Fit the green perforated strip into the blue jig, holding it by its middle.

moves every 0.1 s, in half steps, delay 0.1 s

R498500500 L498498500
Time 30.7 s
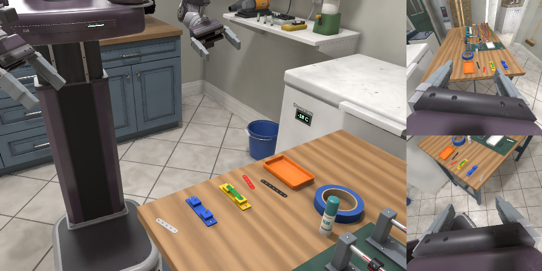C531 R421573410567573489484500401094e374465436 L516572490546529416411522460094e497487547

L499502492502498500500
L502508478504494501500
L507516459506488501500
L509522443508484503500
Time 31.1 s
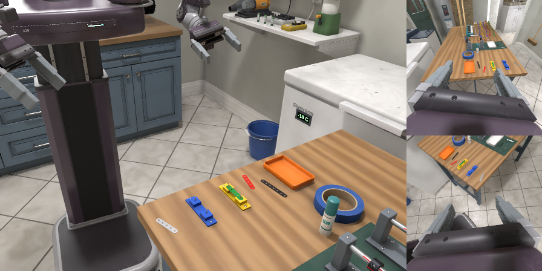C531 R420573411567573489484499401094e374465436 L517574484550531420414523455094e500489542

L510532427512478504500
L512540415515474505500
L510546411519474505500
L509548408523474506500
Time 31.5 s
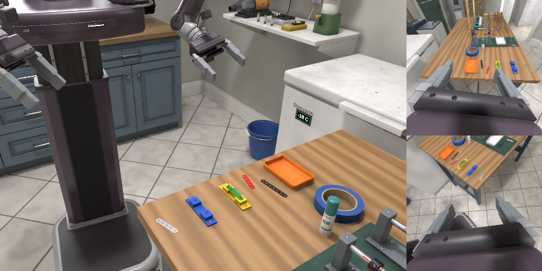C531 R421573410567574489484499401094e374465436 L520582469560541431420525445094e509494511

L507548408523474506500
L507548408523476506500
L506550412523480508500
L504552412524484512485
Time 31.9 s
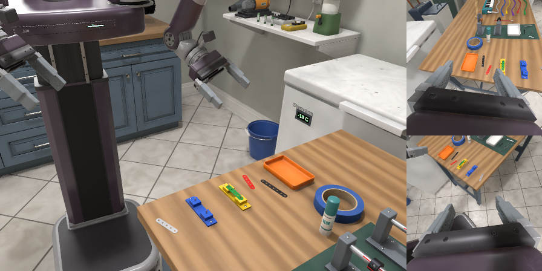C531 R420573410567574489484500401094e374465436 L522594450567554450428532438094e497496468

L504556414523488518500
L502560411522492524477
L499560417520498528500
L498560423519502533485
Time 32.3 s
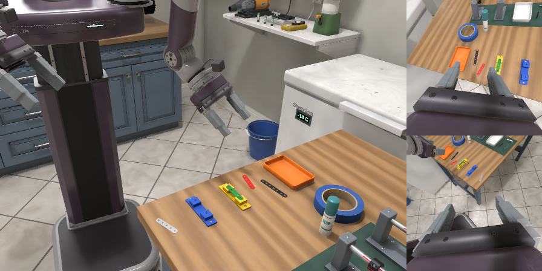C531 R420573410567574489484500401094e374465437 L523607431561570463427531439064e488497452

R500498502 L497558431516504537500
L496556439512506536485
L496550449508506536500
L497546455506506535500
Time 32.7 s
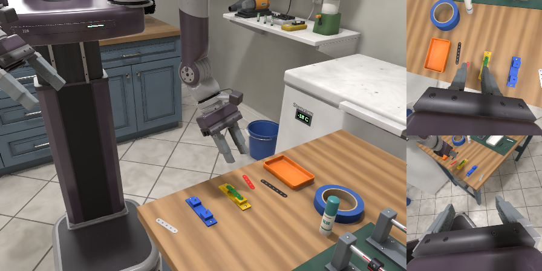C531 R420573410567574489484500401094e374465437 L522620417539587470419517444034e490502448

L497536467505506531500
L497524481503504521500
L502516488502502512500
L500512490500502512500
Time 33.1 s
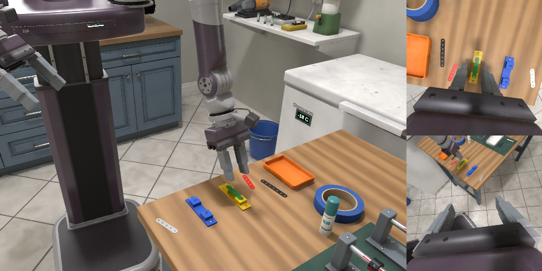C531 R421573410567574489484500401094e374465437 L522627412524593472416505447034e493508448

L497508491500502510500
L495508495498500510500
L494504497
hold
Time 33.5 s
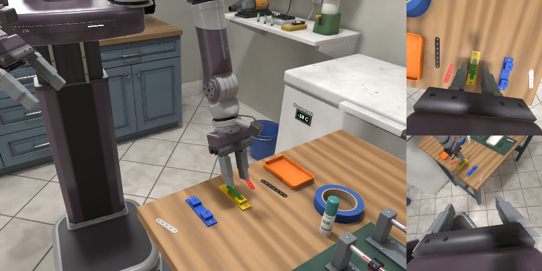C531 R421573410567574489484500401094e374465437 L522629410520595474416503446034e493511449

hold
hold
L500498500
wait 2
L500498502500500500500
hold
L499500504
L499502504
L499502506
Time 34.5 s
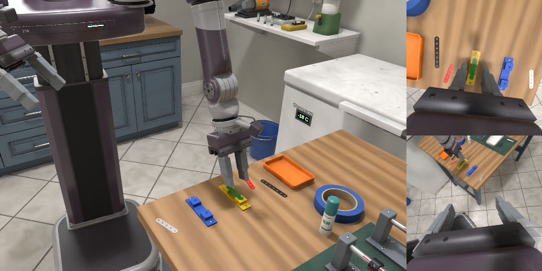C531 R420573410567574489484500401094e374465437 L522629411520595474416503446034e493511449

L499504506502500500500
L499504506502500502500
L497504504
L497504504500502502500
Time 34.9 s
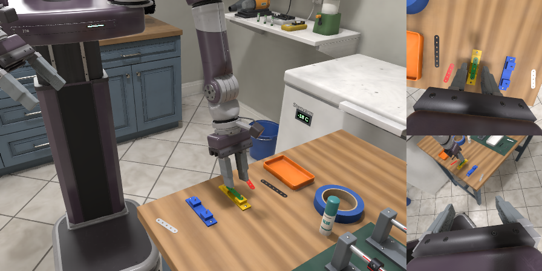C531 R421573410567574489484500401094e374465437 L522630411519595475416503446034e493512449

L497504504498502502500
L498502502495502503500e501508506
L498502500e503508507
L498502498493502503500e505506505
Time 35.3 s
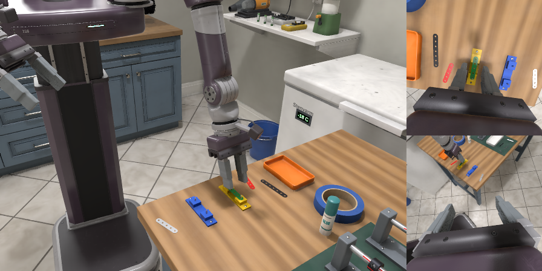C531 R420573410567574489484500401094e374465437 L522631411518595475416502447034e492514451

L500500498
hold
L502502500496502499500
hold
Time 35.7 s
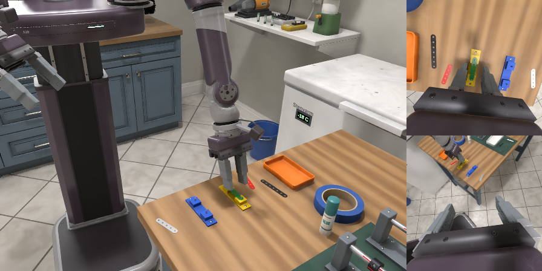C531 R421573410567574489484500401094e374465437 L522632411517595473415500447034e493515452

hold
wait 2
L498496502
L497496504
hold
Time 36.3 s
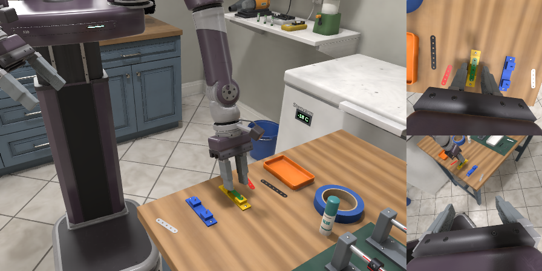C531 R421573410567574489484500401094e374465437 L522632411517594472415500448034e492515452

hold
L498498502
hold
L498502502500500500492
L498512502
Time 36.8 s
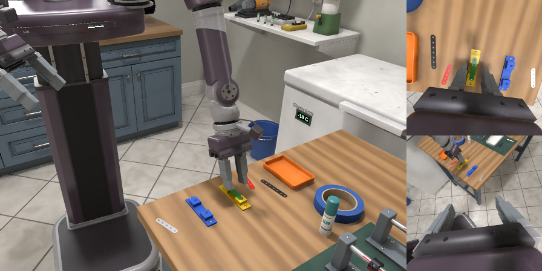C531 R420573410567574489484500401094e374465437 L522632411517595472415500448026e492515452

L500522502
L500526502500498500500
L500522502
L498514502
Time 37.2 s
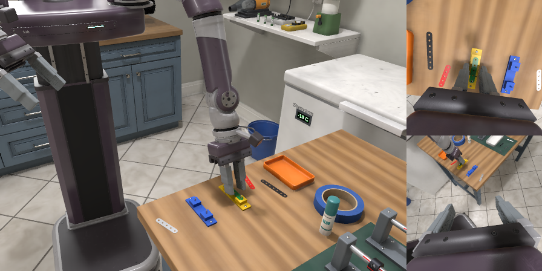C531 R421573410567574489484500401094e374465437 L522637411517595473415500447026e493520452

L498506502
L498502502
hold
hold
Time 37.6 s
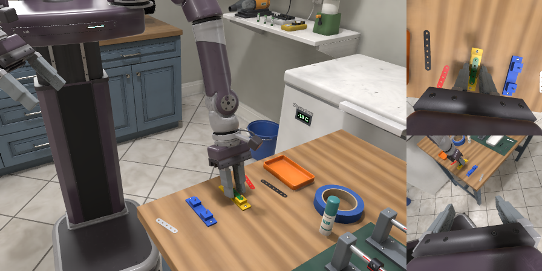C531 R420573410567574489484500401094e374465437 L522639411517595473415500447026e492522452

L500498502500500500474
hold
hold
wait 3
L498490502
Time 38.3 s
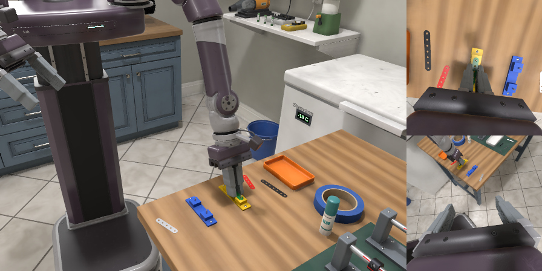C531 R420573410567574489484500401094e374465437 L522639411517595473415500447012e493522452

L498482502
L496476501
L492476499
L481474491
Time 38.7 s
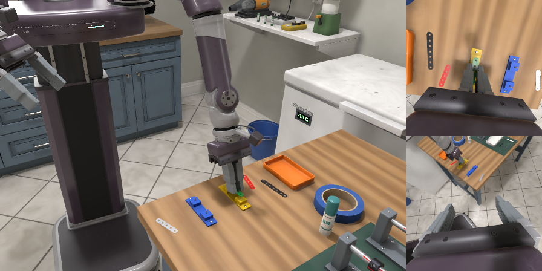C531 R421573410567574489484500401094e374465437 L521634411517595472415500447012e492518452

L466476482
L448482469
L433488463
L431496461
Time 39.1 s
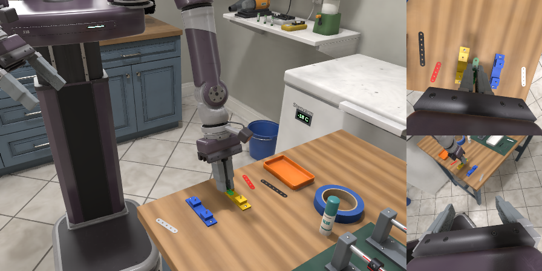C531 R421573410567574489484500401094e374465437 L511631405518595473415500447012e485514447

L437506463
L454516472
L469518481
L485514492
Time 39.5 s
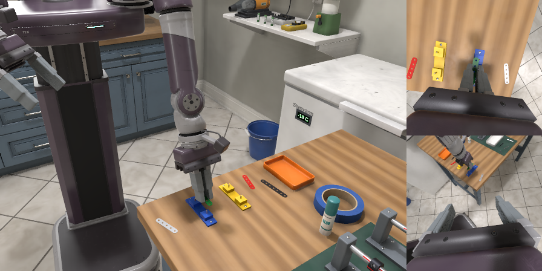C531 R420573410567574489484500401094e374465437 L501634399517595473415500447012e479516442

L494506497
L498502502
hold
hold
hold
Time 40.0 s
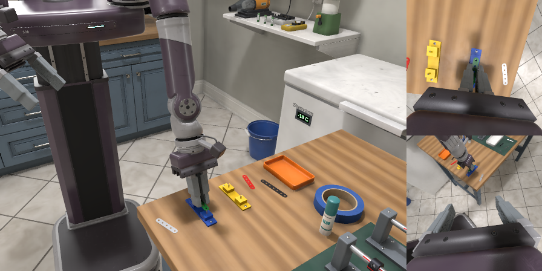C531 R420573410567573489484500401094e374465437 L500635398517595473415500447012e478517442

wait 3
L500500502
L500502502
L502504502
hold
L500502502
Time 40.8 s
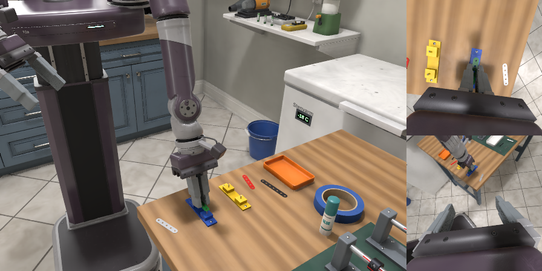C531 R420573410567573489484500401094e374465437 L501636398517595473415500447012e478518442

L498504502
L498504502
L498502502
L500502502
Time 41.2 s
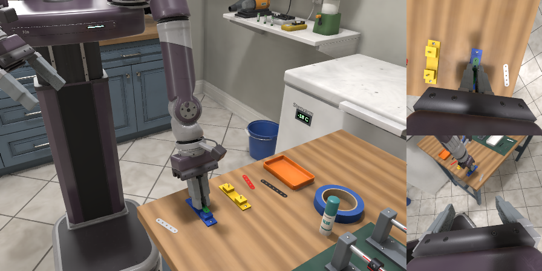C531 R420573410567573489484500401094e374465437 L501637398517595473415500447012e478519442

L500504502
L500506502
L500506502
L500506502
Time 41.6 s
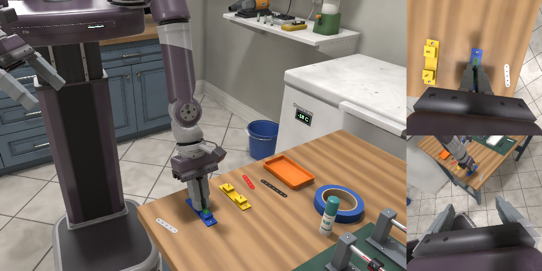C531 R420573410567573489484500401094e374465437 L501638398517595473415500447012e478521441

hold
hold
hold
L500502502500500500514
hold
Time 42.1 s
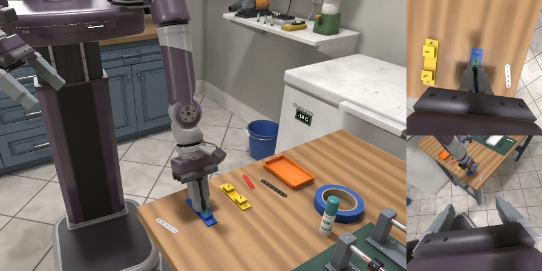C531 R420573410567573489484500401094e374465437 L501639398517595473415500447015e478521441

hold
hold
L498490502
L497476504
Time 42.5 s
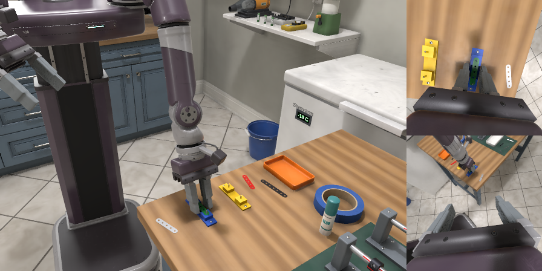C531 R420573410567574489484500401094e374465437 L501639398517595473415500447026e478521441

L497462504
L497448506
L495434507
L494424511
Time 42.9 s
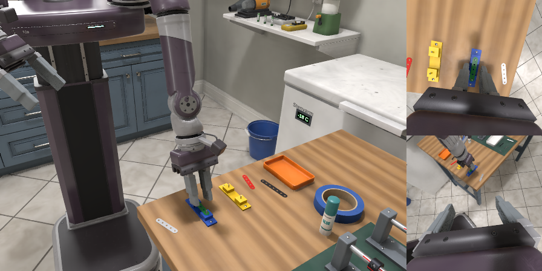C531 R420573410567573489484500401094e374465437 L500630399517595472415500447026e478511442

L494422513
L492428513
L492440511
L494456511
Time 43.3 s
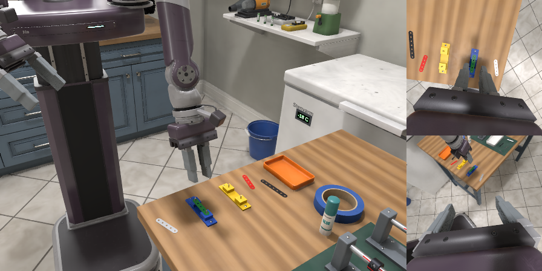C531 R420573410567573489484500401094e374465437 L499614400517594472415500447026e477496444

L496470510
hold
hold
hold
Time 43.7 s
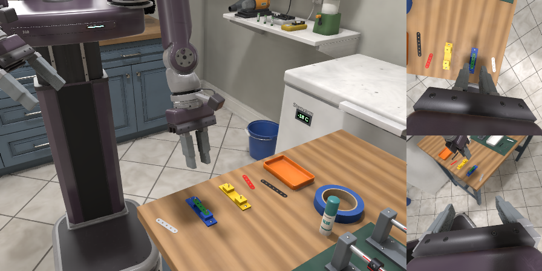C531 R420573410567573489484500401094e374465437 L499610401517595473415500447026e476492445

L498498502
hold
hold
hold
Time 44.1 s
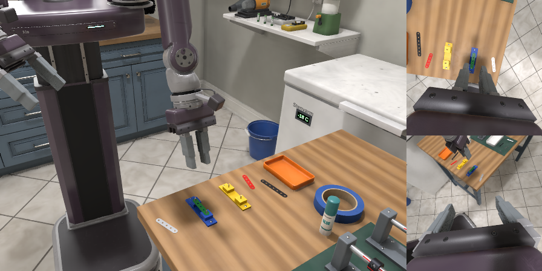C531 R420573410567573489484500401094e374465437 L499610401517595473415500447026e476492445

hold
hold
hold
hold
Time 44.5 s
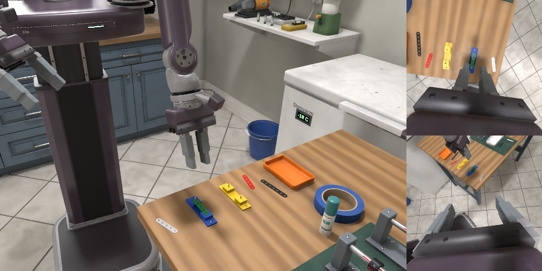C531 R420573410567573489484500401094e374465437 L499610401517595473415500447026e476492445

done
